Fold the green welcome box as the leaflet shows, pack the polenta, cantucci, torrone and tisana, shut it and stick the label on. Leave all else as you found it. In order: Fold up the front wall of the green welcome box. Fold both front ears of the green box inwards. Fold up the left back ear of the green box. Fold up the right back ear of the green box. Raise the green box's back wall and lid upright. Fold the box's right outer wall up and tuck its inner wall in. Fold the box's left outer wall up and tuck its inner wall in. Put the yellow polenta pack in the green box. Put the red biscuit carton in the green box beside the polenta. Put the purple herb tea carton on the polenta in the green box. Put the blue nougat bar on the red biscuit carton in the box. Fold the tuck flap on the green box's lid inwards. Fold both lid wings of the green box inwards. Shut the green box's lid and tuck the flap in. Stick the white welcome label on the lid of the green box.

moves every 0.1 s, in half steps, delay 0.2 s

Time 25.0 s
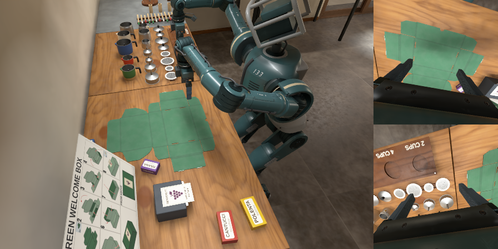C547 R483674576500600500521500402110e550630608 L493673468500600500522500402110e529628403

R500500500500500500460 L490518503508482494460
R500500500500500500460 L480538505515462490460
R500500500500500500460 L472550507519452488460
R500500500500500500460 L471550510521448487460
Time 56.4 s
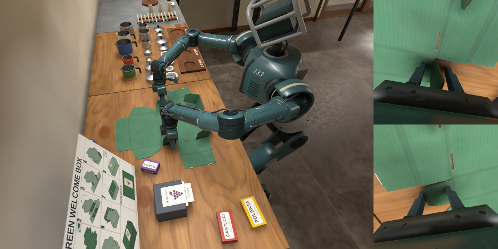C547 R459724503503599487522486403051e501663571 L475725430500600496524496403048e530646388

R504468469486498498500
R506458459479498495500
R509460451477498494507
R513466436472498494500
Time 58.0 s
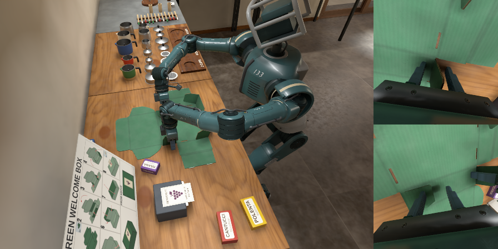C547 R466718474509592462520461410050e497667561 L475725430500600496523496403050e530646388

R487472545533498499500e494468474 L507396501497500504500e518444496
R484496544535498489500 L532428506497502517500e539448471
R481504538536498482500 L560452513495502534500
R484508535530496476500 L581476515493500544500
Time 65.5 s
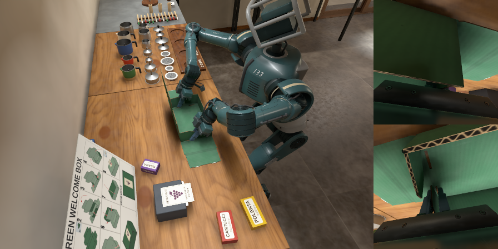C547 R481722497466593491525500403013e502657575 L497724437447584486526500404003e537637383

hold
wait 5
R500502500500500500487
hold
hold
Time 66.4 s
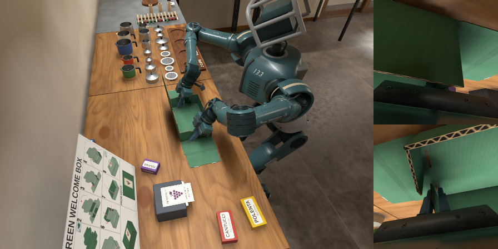C547 R481721497466593491525500403013e503656575 L497724437447584486526500404003e537637383

R499502498
hold
hold
L500500500500500500500
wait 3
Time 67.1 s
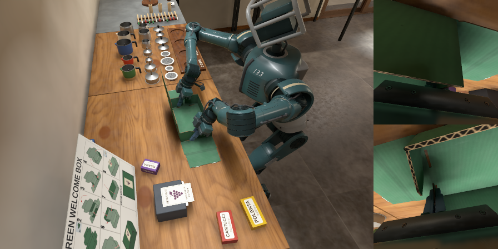C547 R481721497466593491524500403002e503657575 L497723437447584486527500404003e537637383

L500500500
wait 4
L500500500500500500511
hold
hold
hold
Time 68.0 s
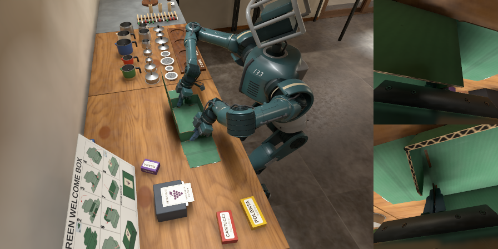C547 R481721497466593491525500403002e503657575 L497723437447584485527500404007e537637383

R500504500
R501510502
R503516501
R503520501
R503524501
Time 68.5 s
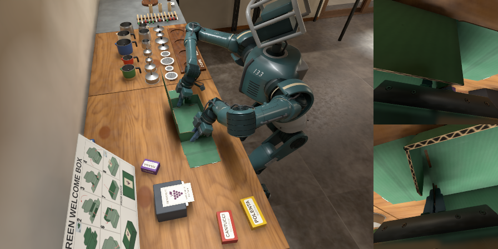C547 R481721497465593491525500403002e503657575 L497723437447584486527500404014e537637383

R504530503
R504532503
hold
hold
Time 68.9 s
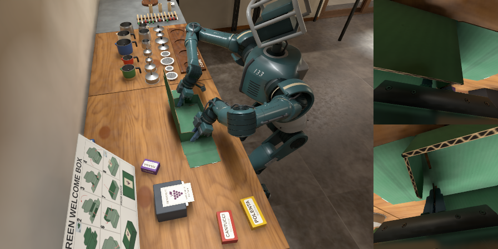C547 R482722497462592490524500403002e503658575 L497723437447584486527500404014e537637383

hold
hold
hold
L497502499500500500487
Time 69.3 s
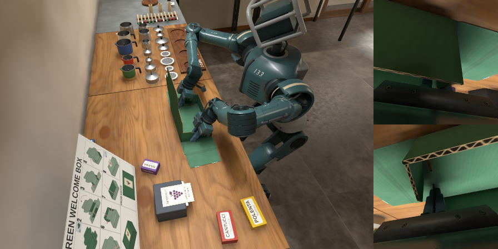C547 R482722497463592490525500403002e503658575 L497723437447584486527500404014e537637383

hold
hold
hold
hold
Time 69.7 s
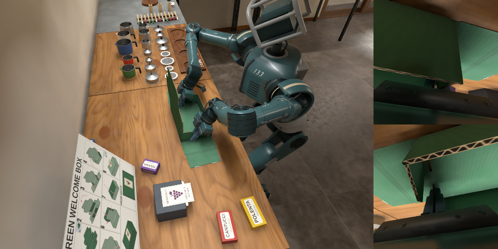C547 R482723497463592490525500403002e503658575 L497723437447584486527500404003e537637382

hold
R498514501504498494540 L498514501499500503500
R497508504503498492540 L500524500498502505500
R498500505504500489540 L500528500
R504484507504500487540 L502530499
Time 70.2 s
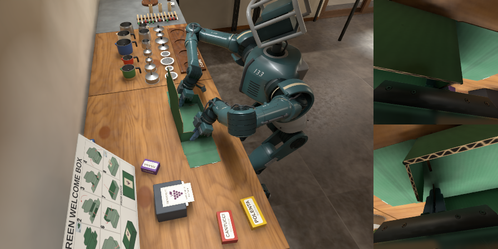C547 R482723497463593490525500403007e503658575 L497723437447584486527500404003e537637382

R513478509506500477500
R521474510508500471500 L502530499
R527476496506500477500
R534482479504500482500
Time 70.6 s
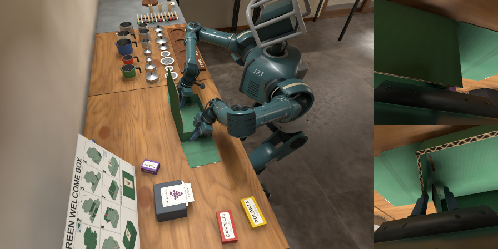C547 R484721498474596493525500403043e503656576 L497723437446583486526500404003e537637382

R540486473505500479500
R547490474507500474500
R547494468505500479500
R541498462503500487500
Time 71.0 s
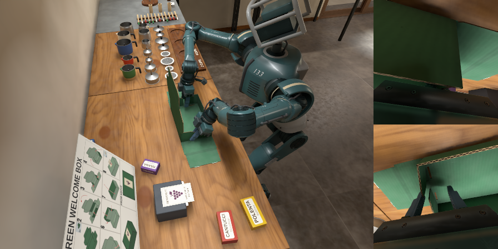C547 R490716496488599497525500403056e501654571 L497723437446583486526500404003e537637382

R542500463
R544500471e492488470
R543500483e496488482
R537500493
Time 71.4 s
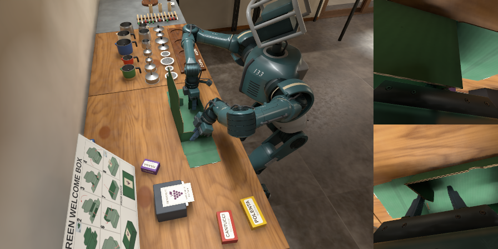C547 R501715488501600500526500403056e498654562 L497723437446583486526500404003e537637382

R521500496
hold
hold
R499502498
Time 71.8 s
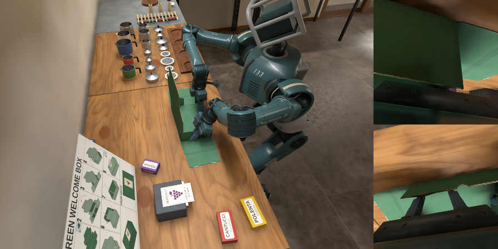C547 R509715486500600500525500403057e497652559 L497723437446583486525500403003e537638382

R496498500500502500460
R481484503500504500460
R463466507500504500462
R453448523497502499500 L503526496
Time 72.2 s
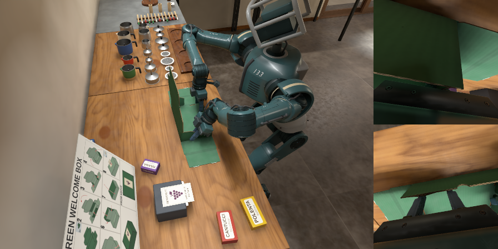C547 R509714486500600500525500403047e497652559 L497723437446583487525501403003e537638382

R453442539495502498500
R461458560487502497500
R466478575479500495500 L503524496
R469490585477500494500
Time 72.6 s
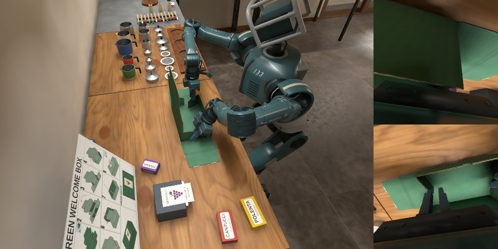C547 R500703493501600497523497403013e500649567 L497723437446583487525501403003e537638382

R470494587477500494500
R469494585476500492500 L503522496
R470496584473500491500
R473500585469502491500
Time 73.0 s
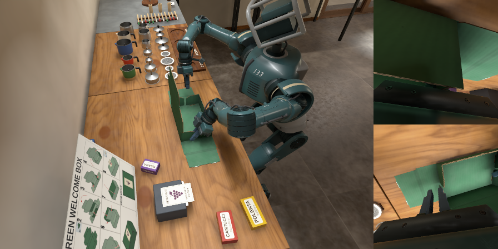C547 R493700511505598479523478405013e513654590 L497723437446583486525501403003e537638382

R476504581465506488500 L503520496
R482506572464508487500
R486508561467508487500 L503520496501498502500
R489512555470512486500 L503518496509498504500
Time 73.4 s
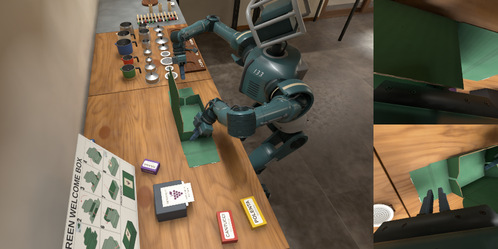C547 R488700529512588455517453413013e531660606 L497723437446583486525500403003e537638382

R490520552472514480500 L503518496516498505500
R494534541470516475500 L503518496521500507500
R497550530469518473500 L501518497524500508500e532552448
R500554513475516477500 L501518497521500507500e530552453
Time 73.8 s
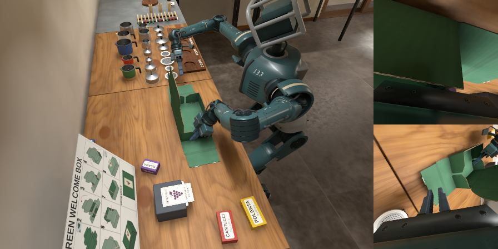C547 R485703541516573434502433426013e542662611 L497723437445583493525509404003e539639379

R502548495482512482500 L502518499518500504500
R509534464491504491500 L502518499511500504500
R515518436496502497500
R517508422500500500500e484500495 L502518499
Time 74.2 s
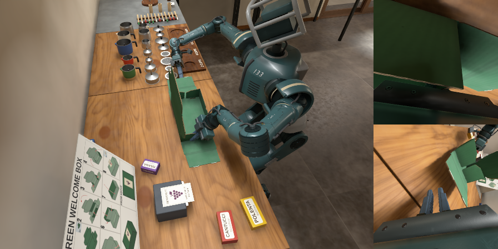C547 R486713542519558421483422439013e543664612 L497723437442581505525523406003e546645370

R517506422e478498491
R515502428
R514502439 L502518499498498501500
R509500460 L502518499491498500500
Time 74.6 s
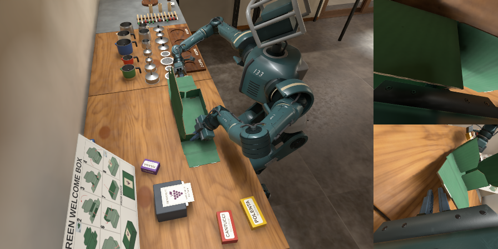C547 R490715526519557420483422440013e539665610 L497723437442581505525524406003e547645369

R504500476 L502520499481498498500
R504502480 L500520500476498496500
R504502480 L502520499473498496500
R505502479 L502520499475498495500
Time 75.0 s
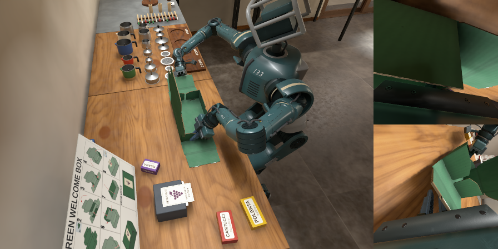C547 R491715519519557420483422440012e536665609 L497723437443582498525515404003e544644372

R504500478 L502522499479498495500
R505498470496502496500 L504524498485498496500
R508496462491504491500 L503526496490498498500
R506498472492504493500 L503528496
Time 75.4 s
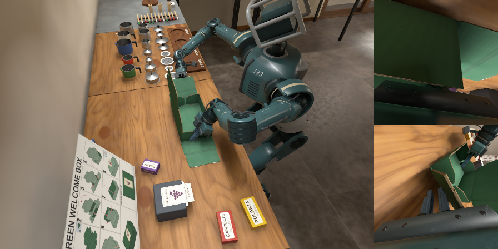C547 R492715515519557420483422440013e534666608 L497723437445583487525502403003e538642379

Le484506521
hold
hold
hold
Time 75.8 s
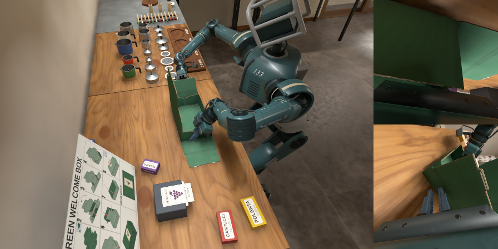C547 R494715510520553417479420444013e533667607 L497723437446583486525499403003e537640381

R505498497500500500540
R513494494500500500540
R518490491500500500537
R517488494
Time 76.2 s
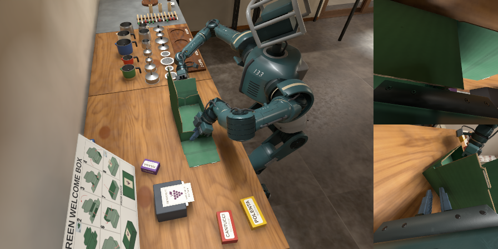C547 R494715510520553417478420444018e533667607 L497723437446583486525499403003e537640381

R515490495
R515492495500498500500
R515492495
R513492496
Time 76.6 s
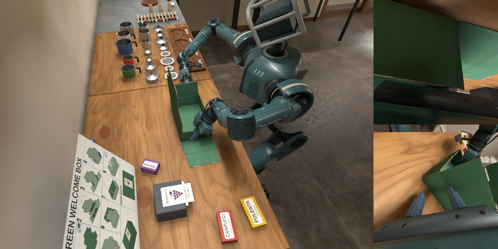C547 R498712508519553417479420444054e535666608 L497723437446583486525499403003e537640381

R505484493
R499476489
R495476480501500502500
R493484472504498503500e476494487
